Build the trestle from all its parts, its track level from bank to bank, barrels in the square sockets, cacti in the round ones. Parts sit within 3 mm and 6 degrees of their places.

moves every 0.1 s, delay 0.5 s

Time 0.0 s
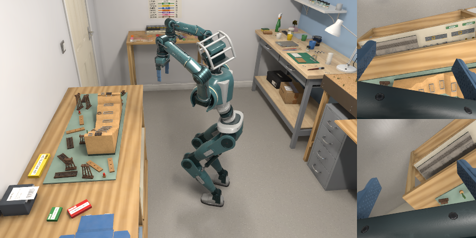C533 R490671729499600500466500406110e551646761 L479676647500600501467501406110e535656610

hold
R500498500 L500498500
R500494500e500494500 L500494500e500494500
R500489500e500487500 L500489500e500488499
R500484500e501482501 L500484500e500483499
R500479500e500481500 L500479500e500480501
R500475500e498481498 L500475500e500478503
R500476500e498481498 L500476500e499479502
R500479500e499481500 L500479500e499480500
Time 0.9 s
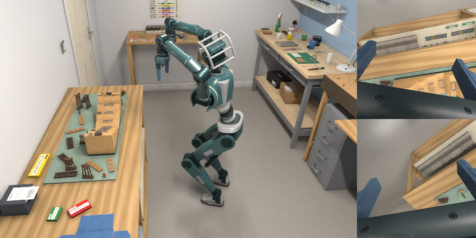C533 R490669729500600500466500406110e551646761 L479673647500600501467501406110e535655610

R500480500e500480500 L500480500e500480500
R500480500e500480500 L500480500e500480500
R500481500e500480501 L500481500e500480499
R500481500e500480501 L500481500e500480499
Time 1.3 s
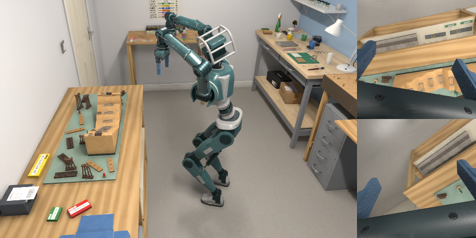C533 R490659729499600500466500406110e551637760 L479663647500600501467501406110e535646611

R500480500e500480500 L500480500e500480500
R500479500e500480499 L500479500e500479500
R500480500e500480500 L500480500e500480500
R500480500e500480500 L500481500e500480500
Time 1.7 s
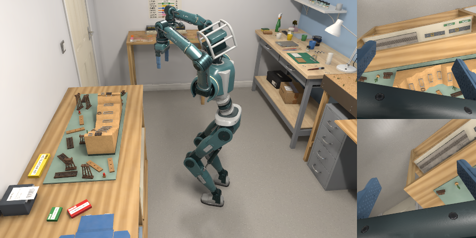C533 R490650729499600500466500406110e550629760 L480654647500600501467501406110e535637611

R500481500e500480500 L500481500e500480500
R500481500e500480500 L500481500e500480500
R500481500e501480500 L500481500e500480499
R500480500e500480500 L500480500e500480500
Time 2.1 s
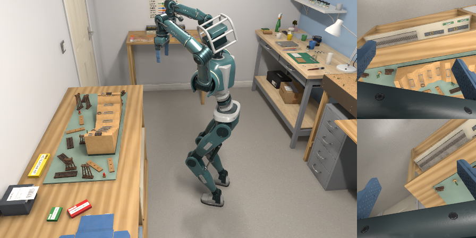C533 R490641729499600500466500406110e550620760 L480645647500600501467501406110e535628611

R500481500e500480501 L500481500e500480500
R500484500e502479502 L500484500e501481498
R500489500e503481502 L500489500e501485497
R500494500e502490501 L500494500e500492498
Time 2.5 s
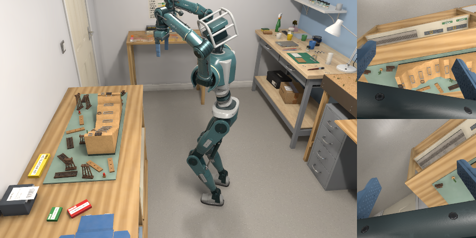C533 R490632729499600500466500406110e550611760 L479637647500600501467501406110e535619611

hold
hold
L500500500
L499500500
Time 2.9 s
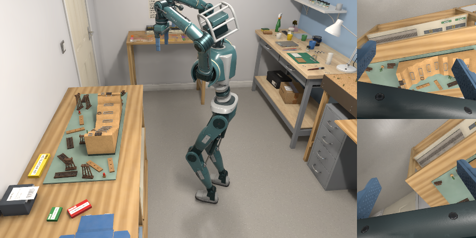C533 R490624729499600500466500406110e551602760 L480629647500600501467501406110e535610611

L497502499501499501500
L494504499502498502500
L492506498503498503500
L489508498504497504500
L487510498505496505500
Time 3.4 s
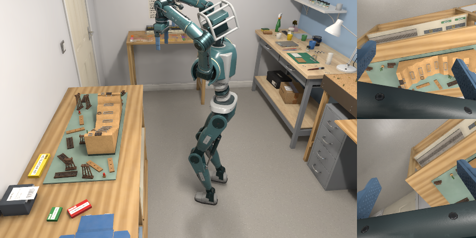C533 R490624729499600500466500406110e551599761 L479628647500600501467501406110e535608610

L484512498505496506500
L482513498506495506500
L480514498508494507500
L477517499509494508500
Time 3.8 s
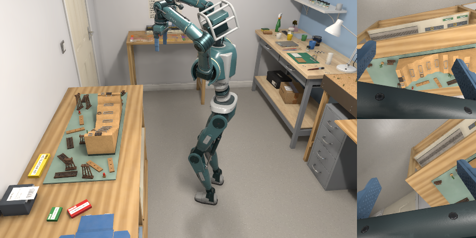C533 R490624729499600500466500406110e551599761 L477630647497600503469502405110e535610609

R500500500 L475517501510495509500
L474518503511494509500
L474518506512494509500
L473519509513495510500
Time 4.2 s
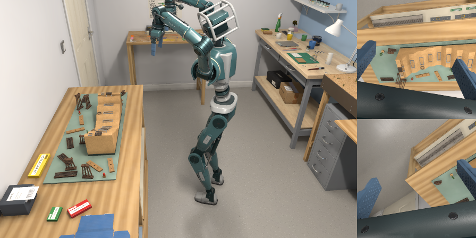C533 R490624729499600500466500406110e551599761 L471635646490599510474507404110e534614604

L473518511514495511500
L473517515516495511500e494526486
L475515521518496510500
L477512526519498511500
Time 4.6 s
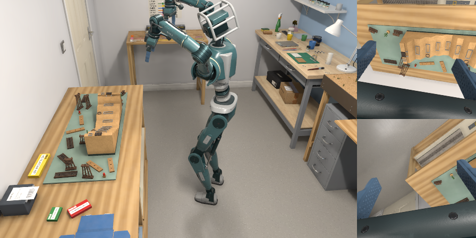C533 R490624729499600500466500406110e551599761 L459643646475594524482520404110e532622597

L480508530521499511500
L484504534523500511500
L488498537523501513500
L491491539524503515500
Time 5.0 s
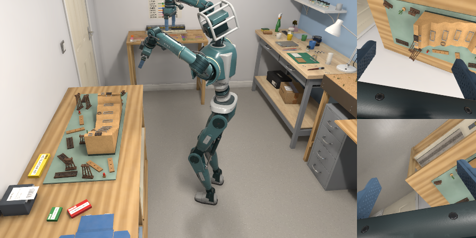C533 R490624729499600500466500406110e551599761 L447652652458581541485538409110e529633590

L495483538524505517500e483536498
L497475534523505520500e481536501
L499466529521505526500
L501459522517504533500e479532507
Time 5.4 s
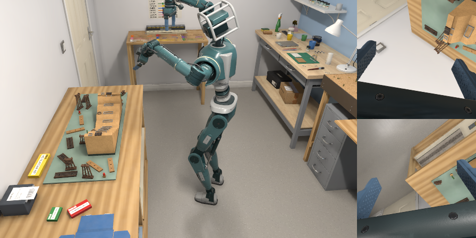C533 R490624729499600500466500406110e551599761 L439656665446557562479562425110e523647585

Re501498501 L502459513511501538500e483523508
L505460507507498541500e484517508
Re499503499 L508465504503496541500e485514509
L512471505500495542500e485511509
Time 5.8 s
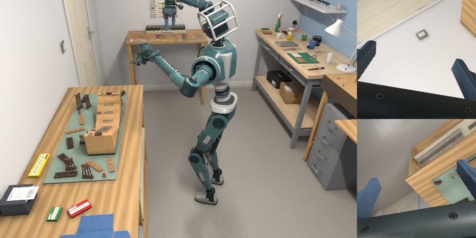C533 R490624729499600500466500406110e551599761 L436649682441516579457576452110e516663584

L517475507498495543500
L521482510496495543500
L526490514495495543500
L530497518494497542500
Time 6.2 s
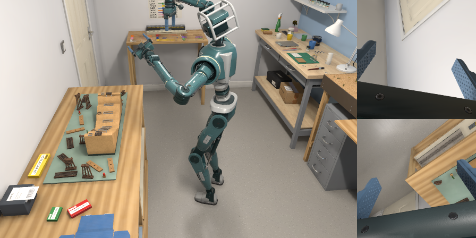C533 R490624729500600500466500406110e552598761 L438631689449469580419548466110e507675588

L532505521493499542500
L534514524492500543500e484500513
L534523526491501542500e485497512
L532530525490503540500e485497513
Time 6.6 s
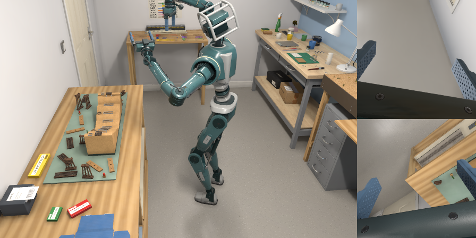C533 R490624729499600500466500406110e551599761 L445620692473444578409488460110e501679592

L529538524489505540500e486497512
L525544522488506539500e486495513
L520549520487507538500e487494512
L514552516486507536500
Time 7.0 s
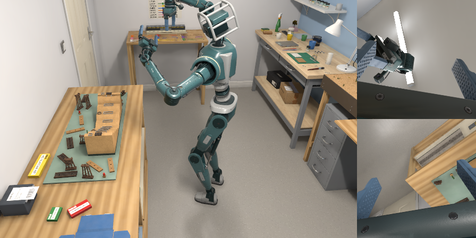C533 R490624729499600500466500406110e551599761 L460622702509446583438431462110e494680598

L509554511485508535500
L503553506484509533500
L496552502483509531500e489489513
L491551498483509530500e491487511
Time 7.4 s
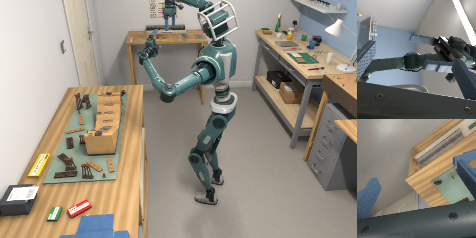C533 R490624729499600500466500406110e551599761 L473638712541475588489403478110e487679604

L487546493482509527500e491488512
L483542489482509525500e492489511
L480536487482508523500
L477531484482508522500
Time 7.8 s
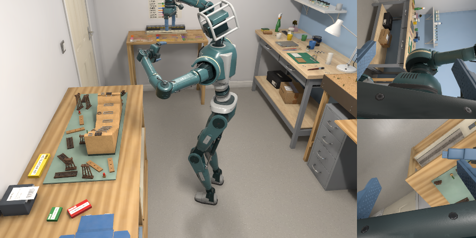C533 R490624729499600500466500406110e551599761 L477662717554521582540408496110e482676610

L476526483482507520500
L476522482483506518500
L477516482484505516500
L478512482485505515500
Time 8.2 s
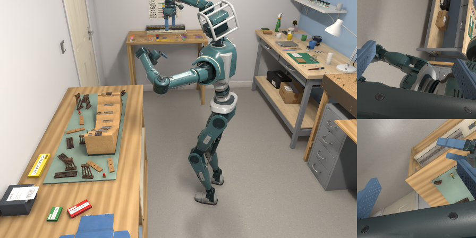C533 R490624729499600500466500406110e551599761 L472683714547562563575434509110e478671615

L479508483486504513500
L481505484487503511500
L483503485488502509500
L486501487490502508500
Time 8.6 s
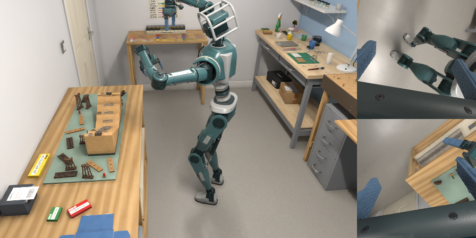C533 R490624729499600500466500406110e551599761 L461695706530588538592463512110e476667619

L488500489492502507500
L490499492493501505500
L493499494495501504500
L496500496497501503500
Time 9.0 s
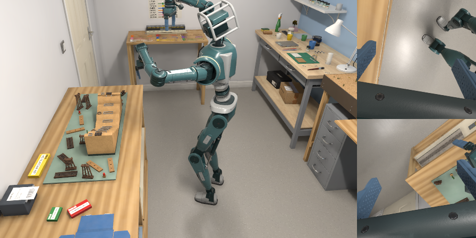C533 R490624729499600500466500406110e551599761 L452699699512598516598486512110e474664622

L498500497498500501500
hold
hold
hold
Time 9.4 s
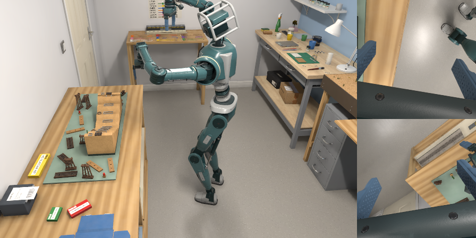C533 R490624729499600500466500406110e551599761 L446699694502600503599497510110e473662624

B501502501
B502505503
B504509504
B506513506
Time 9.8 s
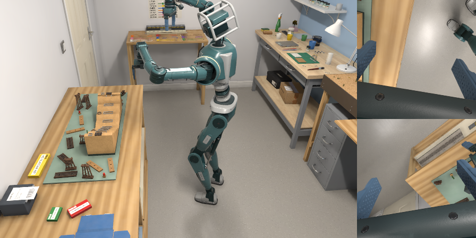C533 R490624729499600500466500406110e551599761 L445699692500600500600500510110e473661625

B508516508
B510519510
B511523512
B512526513
B513529514
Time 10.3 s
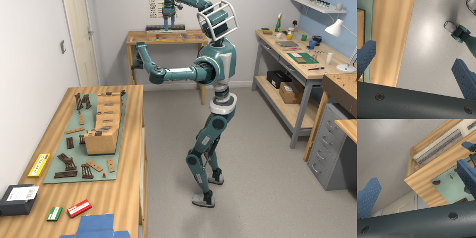C533 R489624727499600500467499406110e549599759 L444699690500600500599500510110e472661622

B514531516
B515533517
B516534517
L500500500 B517536518
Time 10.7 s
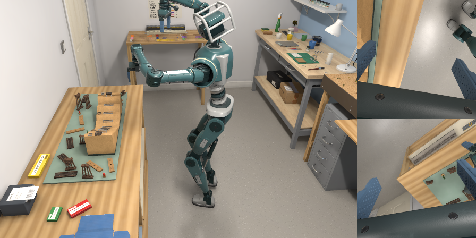C533 R482624718499600500470499405110e541599752 L437699680500600500599500513110e468661613

B517537519
B517537519
B517538519
B518538519
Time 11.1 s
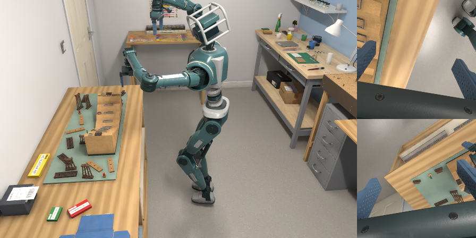C533 R470624702499600500474500403110e528599739 L428699662500600500598500518110e462661597

B518537519
B517536518
B516535518
B515533517
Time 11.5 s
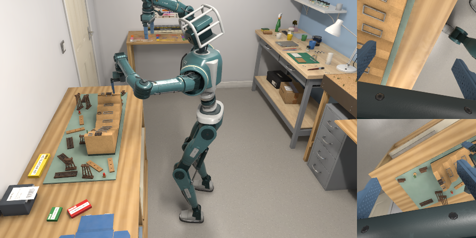C533 R458624683499600500480500402110e514599723 L418699640500600500597500524110e456661577

B514531516
B513529514
B512526513
B511523512
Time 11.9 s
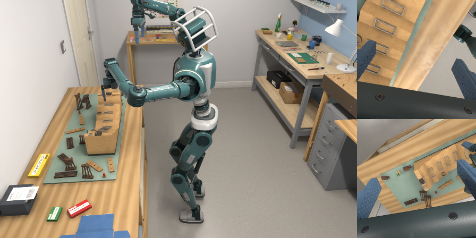C533 R447624663500600500486500401110e500599707 L410699618500600500596500529110e451661558

B510520510
B508516508
B506513507
B504509505
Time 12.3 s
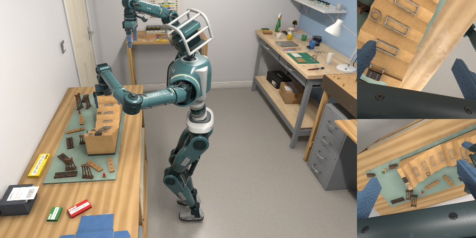C533 R438624645500600500491500400110e490599692 L404699599500600500594500534110e448661540

B502505503
hold
hold
hold
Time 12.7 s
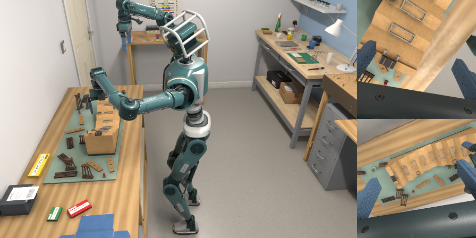C533 R433624634500600500494500400110e483599682 L400699586500600500593500537110e446661529

hold
L499501500500500500460
L497502501500500500460
L493505504500499500460
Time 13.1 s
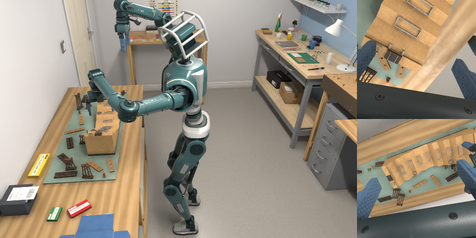C533 R432624630500600500495500400110e481599679 L399699582500600500592500538110e446661526

L483515510500497500460
L471526516500495500460
L460535521500494500460
L454541525500493500460
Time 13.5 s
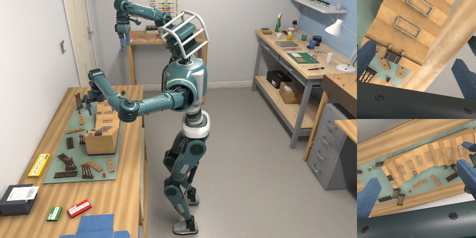C533 R432624630500600500495500400110e481599679 L399699583500600500592500538108e446661526

L454544525500493500460
L458544523500493501460
L470537516501495502500
L482530510500497501500
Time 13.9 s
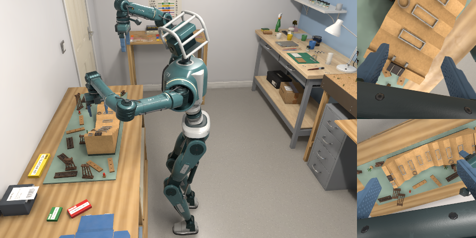C533 R432624630499600500495500400110e481599679 L392705587500600500591500542072e441663532

L491519504500499501500
L496510501
L499503500
hold
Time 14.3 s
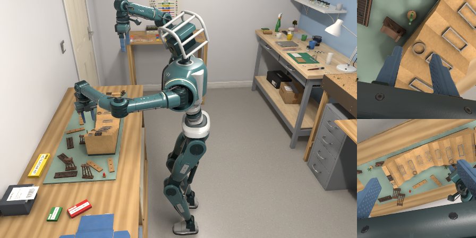C533 R432624631499600500495500400110e481599679 L372724597501600500586499551036e431671551

hold
hold
L500501501500502500500
L499503501499505500500
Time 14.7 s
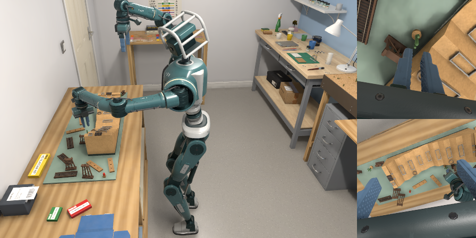C533 R432624631499600500495500400110e481599679 L368733600500600500585500553014e429675557

L499506502499507500500
L499509502499506500500
L499514501499504500500
L500517500
L500518500
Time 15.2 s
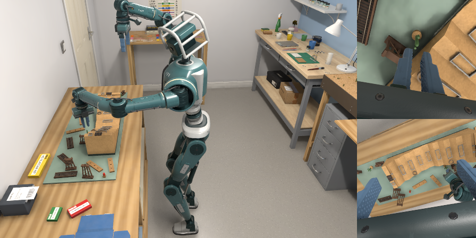C533 R432624630500600500495500400110e481599679 L367733600500600500585500552014e429675557

L500516500
L500513500
L500509500
L500505500
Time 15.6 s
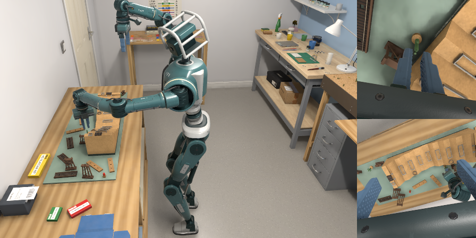C533 R432624631499600500495500400110e481599679 L367737601500600498589501545014e429677559

hold
hold
L500500500500500499486
hold
